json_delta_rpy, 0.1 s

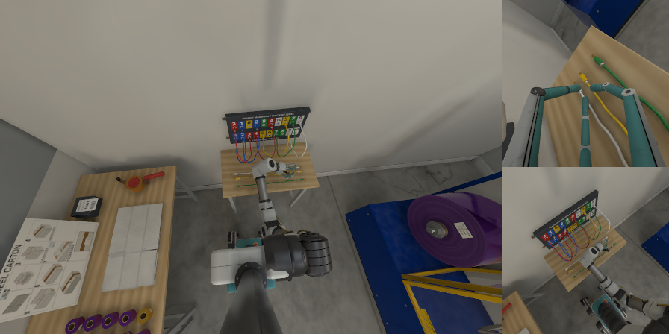R 531 -348 49, 15 -71 -68, -15 67 -73, 21, tips 0 -17 199, 15 9 200, -15 8 200. Base. Camera 44 -10 1136, 44 -4 -89, -9 -100 0

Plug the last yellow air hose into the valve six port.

{"arm": {"position": {"x": 1.6, "y": -7.0, "z": -5.3}}}
